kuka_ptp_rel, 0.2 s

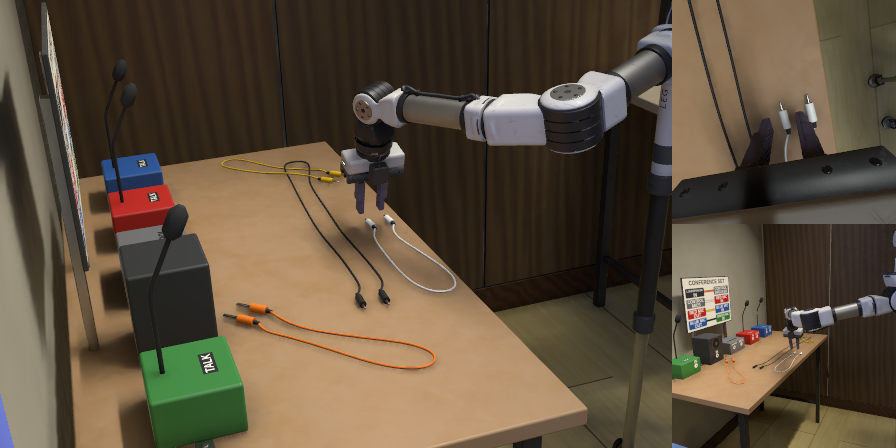R joints -15 77 91 85 -85 -75 32, 726 -328 47, -5 -24 -97, -98 20 0, 30. Torso joints 648. Base. Camera 1509 1010 703, -43 -81 -41, -87 49 -5

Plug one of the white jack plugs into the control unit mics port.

PTP_REL {A1 -0.09, A2 -0.49, A3 0.27, A4 -0.04, A5 0.60, A6 0.40, A7 -0.76}
